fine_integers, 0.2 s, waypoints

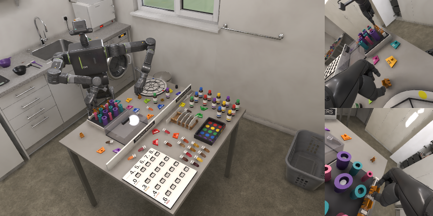R 471 -22 101, 0 0 -100, 64 -77 0, 6, tips 16 31 124, 16 58 125, 7 44 65, -10 42 58, -22 41 52. L 313 359 58, 0 0 -100, -63 77 0, 19, tips 15 -23 124, 15 -71 126, 6 -44 74, -10 -40 66, -21 -39 60. Base. Camera 2068 181 1313, -76 16 -63, 25 97 -6
47143,-2164,10108,29521,10670,-23,551,1560,3056,12379,1600,5803,12539,662,4411,6506,-994,4214,5756,-2199,4108,5228,31255,35920,5784,10554,-29549,46,1940,1473,-2298,12397,1493,-7104,12565,617,-4372,7389,-976,-3984,6597,-2099,-3892,5955,0,0,0

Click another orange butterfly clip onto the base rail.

47212,-2220,8048,29515,10679,-15,0,1629,3719,12216,1690,5149,12348,659,4413,6521,-1019,4267,5691,-2165,4139,5238,31214,35936,5776,10556,-29548,43,1903,1485,-2253,12395,1456,-7082,12463,575,-4318,7284,-980,-3979,6590,-2161,-3882,5967,-4,10,1
